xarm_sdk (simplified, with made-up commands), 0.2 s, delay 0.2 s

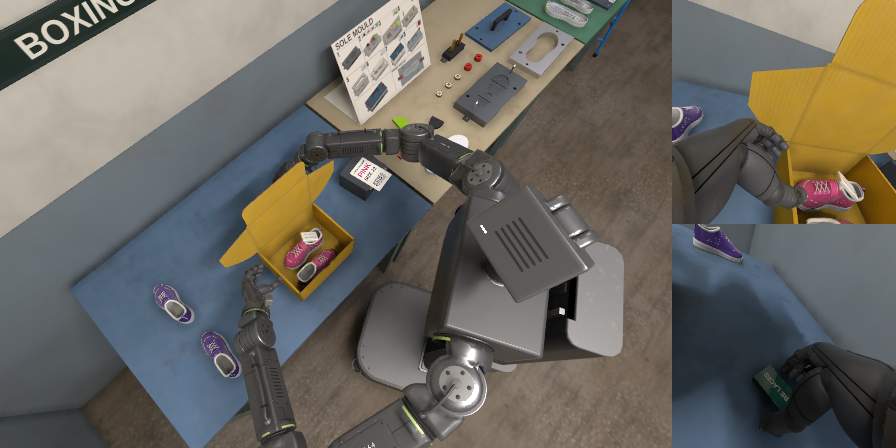R 605 -246 14, -7 20 -98, 95 31 0, 57, tips 13 4 104, 18 74 105, 4 74 105, -10 75 102, -23 74 92. L 520 81 163, -23 -79 -57, -97 20 13, 49, tips 12 -8 105, 18 -70 106, 3 -70 106, -10 -71 103, -23 -72 92. Base. Camera 280 266 1084, 12 -38 -92, -95 -31 1
right.set_servo_cartesian([605.1, -245.9, 14.2, -179.8, -12.0, 107.9])
right.set_gripper_position(602)
right.move_thumb(12.6, 4.1, 104.3)
right.move_index(17.5, 73.8, 105.0)
right.move_middle(3.8, 73.8, 104.6)
right.move_ring(-10.3, 74.5, 102.2)
right.move_little(-22.6, 73.5, 92.1)
left.set_servo_cartesian([520.1, 81.0, 162.8, 167.4, -54.3, -91.1])
left.set_gripper_position(520)
left.move_thumb(12.4, -8.0, 104.7)
left.move_index(17.8, -70.1, 105.6)
left.move_middle(3.1, -69.9, 105.7)
left.move_ring(-10.4, -71.0, 102.6)
left.move_little(-23.4, -72.0, 92.0)
base.move(0.0, 0.0, 0.0)

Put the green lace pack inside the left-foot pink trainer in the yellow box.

right.set_servo_cartesian([604.7, -246.0, 13.3, -179.7, -11.9, 107.9])
right.set_gripper_position(479)
right.move_thumb(12.6, 10.1, 104.3)
right.move_index(17.5, 67.8, 105.0)
right.move_middle(3.8, 68.8, 104.6)
right.move_ring(-10.3, 69.8, 102.1)
right.move_little(-22.7, 70.9, 91.3)
left.set_servo_cartesian([520.0, 80.8, 162.8, 167.4, -54.3, -91.1])
left.set_gripper_position(525)
left.move_thumb(13.1, -8.2, 104.7)
left.move_index(17.8, -70.7, 105.5)
left.move_middle(3.2, -69.9, 105.7)
left.move_ring(-10.4, -71.1, 102.6)
left.move_little(-22.8, -71.7, 91.9)
